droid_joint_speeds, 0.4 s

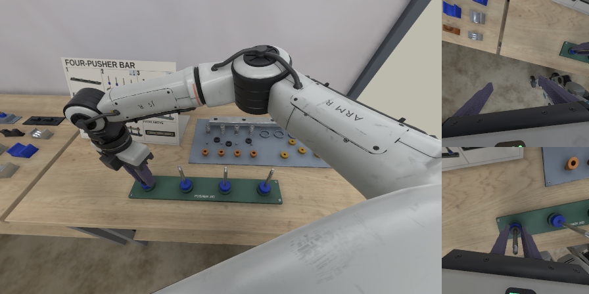R joints 93 -10 -102 67 -82 80 -62, 443 113 46, 0 0 -100, -67 -74 0, 32. L joints -12 118 22 97 118 -94 17, 392 442 257, 0 0 -100, 0 -100 0, 128. Torso joints 383. Base. Head -20 50. Camera 142 -26 480, 60 -22 -77, -34 -94 0

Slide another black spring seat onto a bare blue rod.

[0.05, 0.01, 0.04, 0.01, 0.03, 0.05, 0.00, 0.70, 0.00, 0.00, 0.00, 0.00, 0.00, 0.00, 0.00, 0.00, 0.000, 0.000, 0.000, 0.000, 0.00, 0.00]
